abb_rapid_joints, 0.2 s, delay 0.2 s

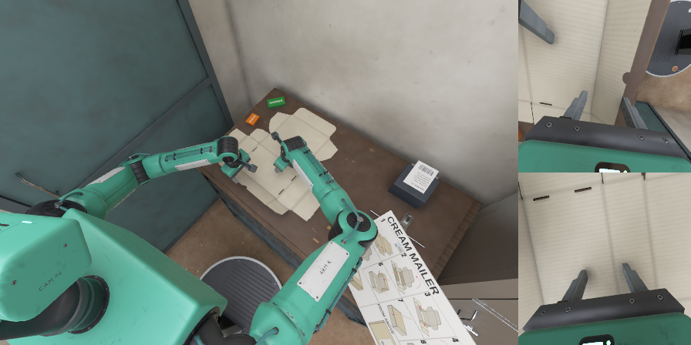R joints 65 14 -90 66 78 -59 -27, 658 17 39, 6 30 -95, 98 -20 0, 66. L joints 38 30 -57 104 47 -99 -46, 520 137 80, 3 0 -100, -98 21 -3, 64. Torso joints 806. Base. Camera 223 -278 1004, 32 34 -88, 51 -85 -14
T_ROB_R: MoveAbsJ [64.8,14.0,-89.8,66.4,77.6,-58.9,-26.6], vmax, fine, tool0;
T_ROB_R: g_MoveTo 66.5;
T_ROB_L: MoveAbsJ [38.5,29.7,-56.5,103.7,46.6,-99.3,-45.7], vmax, fine, tool0;
T_ROB_L: g_MoveTo 64.1;
Set_torso [805.6];
Set_base [0.0,0.0,0.0];

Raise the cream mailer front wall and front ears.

T_ROB_R: MoveAbsJ [63.8,13.6,-90.5,65.7,77.1,-58.3,-27.0], vmax, fine, tool0;
T_ROB_R: g_MoveTo 67.1;
T_ROB_L: MoveAbsJ [34.7,32.3,-57.1,108.0,43.9,-96.3,-43.5], vmax, fine, tool0;
T_ROB_L: g_MoveTo 60.2;
Set_torso [804.1];
Set_base [0.2,-0.1,0.0];
